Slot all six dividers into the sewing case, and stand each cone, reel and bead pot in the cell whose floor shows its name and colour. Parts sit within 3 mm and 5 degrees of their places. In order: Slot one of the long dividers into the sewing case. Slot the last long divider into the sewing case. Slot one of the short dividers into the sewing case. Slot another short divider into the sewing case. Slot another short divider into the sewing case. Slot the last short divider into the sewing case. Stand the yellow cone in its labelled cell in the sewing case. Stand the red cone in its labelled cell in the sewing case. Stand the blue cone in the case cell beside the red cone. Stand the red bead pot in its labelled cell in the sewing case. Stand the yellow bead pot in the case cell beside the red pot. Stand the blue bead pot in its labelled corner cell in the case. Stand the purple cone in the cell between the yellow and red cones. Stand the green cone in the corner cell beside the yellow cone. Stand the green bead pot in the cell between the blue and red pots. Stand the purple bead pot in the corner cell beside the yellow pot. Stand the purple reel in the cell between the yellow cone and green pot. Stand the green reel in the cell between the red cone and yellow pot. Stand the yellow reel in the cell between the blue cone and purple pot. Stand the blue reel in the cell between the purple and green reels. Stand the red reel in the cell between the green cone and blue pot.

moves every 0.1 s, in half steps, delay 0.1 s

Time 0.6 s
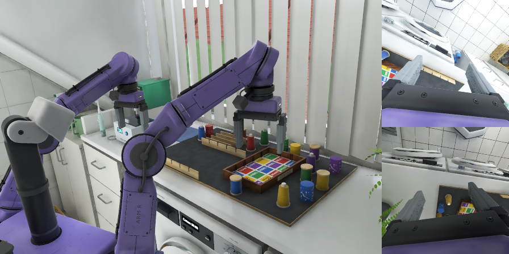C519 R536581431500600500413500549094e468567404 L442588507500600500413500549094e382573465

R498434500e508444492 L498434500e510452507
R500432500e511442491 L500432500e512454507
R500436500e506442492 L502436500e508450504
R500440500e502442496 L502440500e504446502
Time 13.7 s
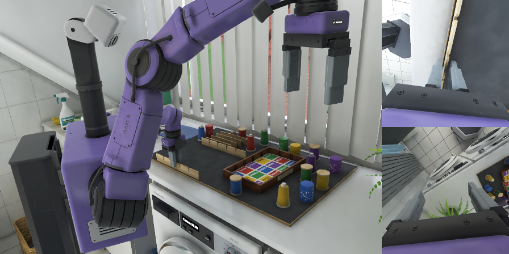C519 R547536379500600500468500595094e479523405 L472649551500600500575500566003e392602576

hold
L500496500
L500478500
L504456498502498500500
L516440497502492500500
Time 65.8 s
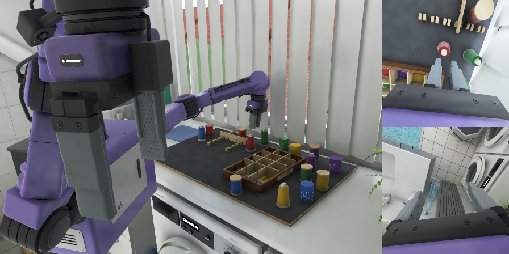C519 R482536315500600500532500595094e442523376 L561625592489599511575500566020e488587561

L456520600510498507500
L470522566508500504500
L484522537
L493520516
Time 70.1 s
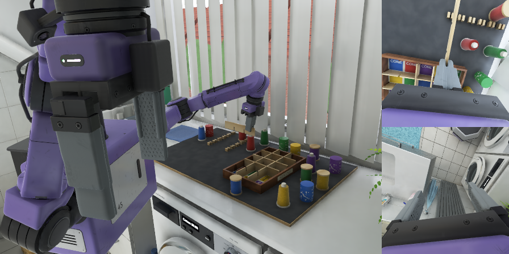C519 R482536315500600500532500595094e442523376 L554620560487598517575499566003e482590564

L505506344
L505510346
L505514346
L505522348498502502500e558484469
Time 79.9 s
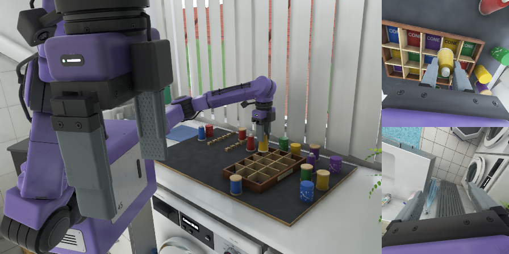C519 R482536315500600500532500595094e442523376 L565626551500600500576500565032e484589563

L499514518
L500510506
L500504502
hold
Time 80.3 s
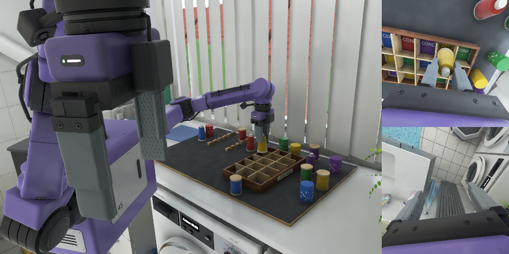C519 R482536315500600500532500595094e442523376 L565628553500600500576500565032e484590564

hold
L500520500
L500542500
L500558500
L500560500
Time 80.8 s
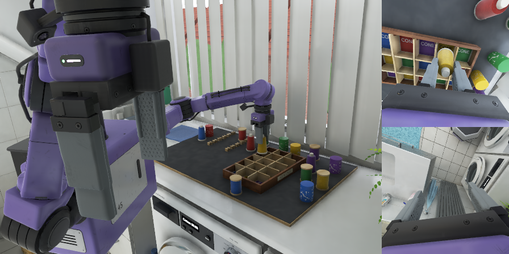C519 R482536315500600500532500595094e442523376 L565632553500600500576500565032e483590564

L500548500
L500532498
L500518500
hold
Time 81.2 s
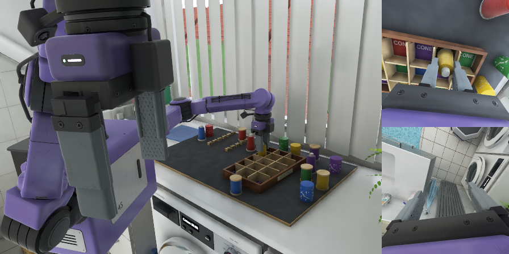C519 R482536315500600500532500595094e442523376 L565639553500600500576500565032e482591564

hold
L500500500
hold
hold
L500500500500500500524
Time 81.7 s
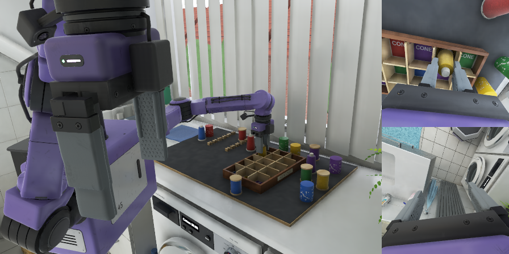C519 R482536315500600500532500595094e442523376 L565640553500600500576500565032e482591564

hold
hold
hold
L500488500
L500466500
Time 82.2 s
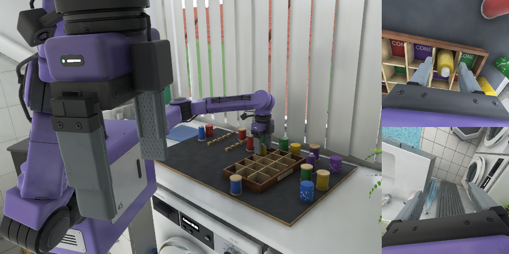C519 R482536315500600500532500595094e442523376 L565640553500600500576500565056e482591564

L498446504
L497436512
L494440534
L490450560
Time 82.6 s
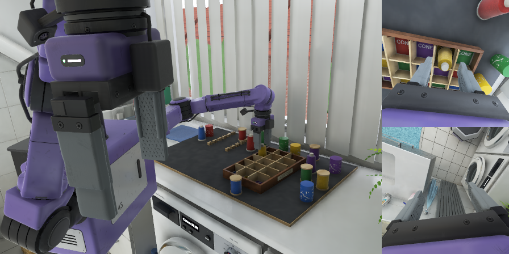C519 R482536315500600500532500595094e442523376 L565632554500600500576500565056e483590564

L487464587
L481480613
L480490625
L478500631
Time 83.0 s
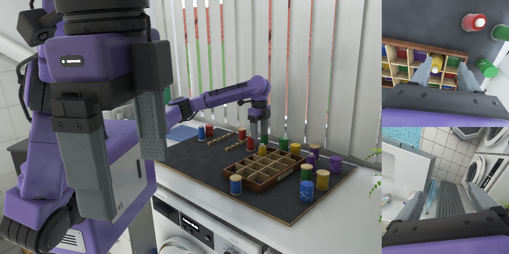C519 R482536315500600500532500595094e442523376 L563627568500600500576500565056e481590565

L481506617
L484510593
L488512561
L494512536
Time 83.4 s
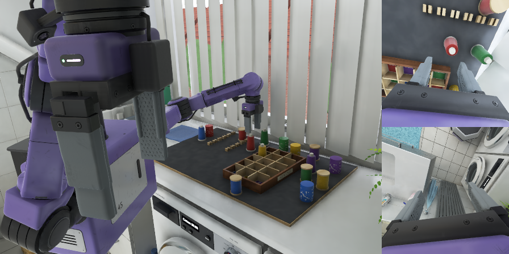C519 R482536315500600500532500595094e442523376 L560627586500600500576501565056e481590565

hold
L498506508
L500502502
hold
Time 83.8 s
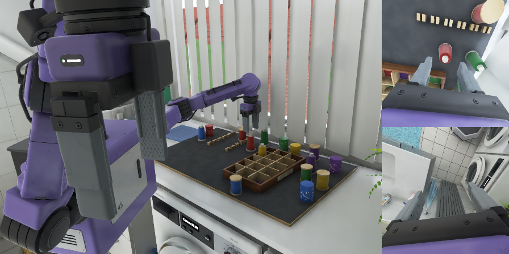C519 R482536315500600500532500595094e442523376 L560629589500600500576500565056e481590565

hold
L500526498
L500552498
L498568498
L498566500
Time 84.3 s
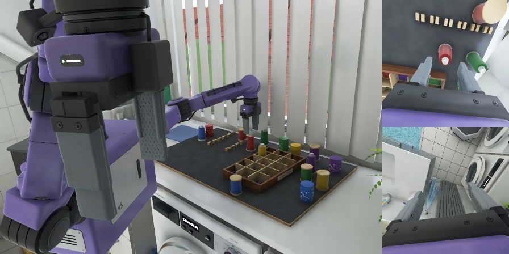C519 R482536315500600500532500595094e442523376 L560633589500600500576500565056e480591565

L500550500
L500532500
L500516500
hold
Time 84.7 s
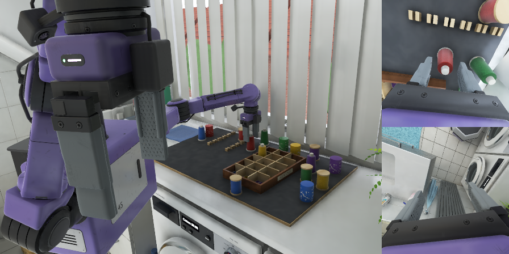C519 R482536315500600500532500595094e442523376 L560641589500600500576500565056e479592565

hold
hold
hold
L500500500500500500460
L500500500500500500460
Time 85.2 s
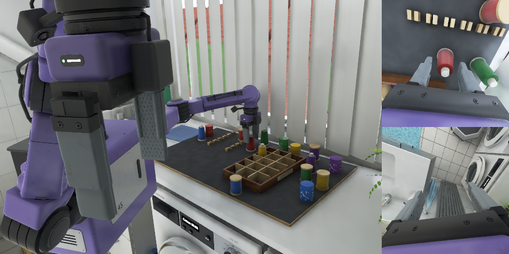C519 R482536315500600500532500595094e442523376 L560642589500600500576500565056e479592565

L500500500500500500460
L500500500500500500490
L500488498500500500490
L498466496500500500490
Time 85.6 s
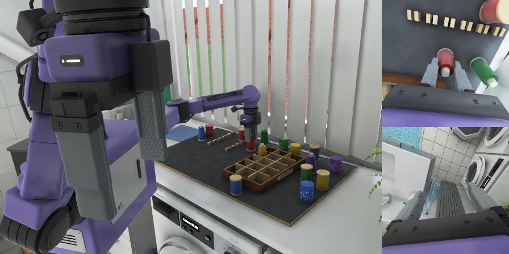C519 R482536315500600500532500595094e442523376 L560642589500600500576500565032e479592565

L495444484
L488426463
L480424437
L471434408
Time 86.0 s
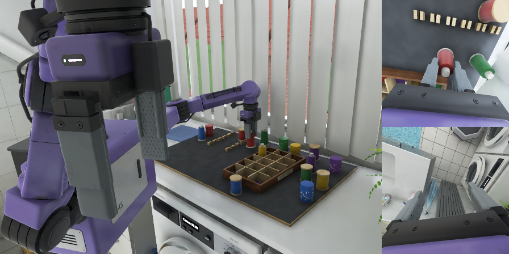C519 R482536315500600500532500595094e442523376 L559633586500600500576500565032e478592566

L465452388
L462470371
L458484363
L456494359
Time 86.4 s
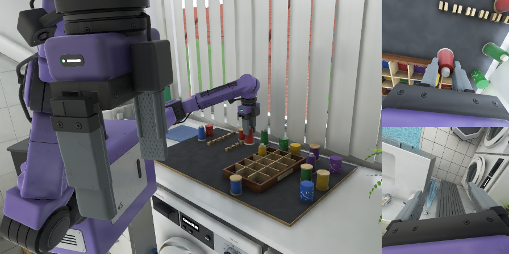C519 R482536315500600500532500595094e442523376 L554626568501600501576499565032e472594567

L457500357
L456506359
L462510373
L468512400
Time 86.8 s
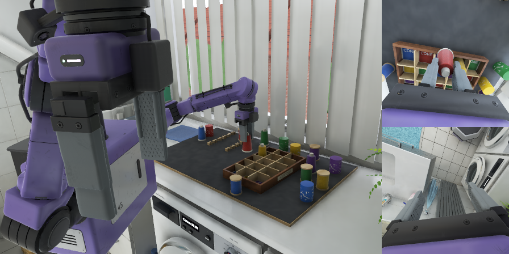C519 R482536315500600500532500595094e442523376 L547626546500600501576499565032e469594568

L478512433
L486512461
L493510480
hold
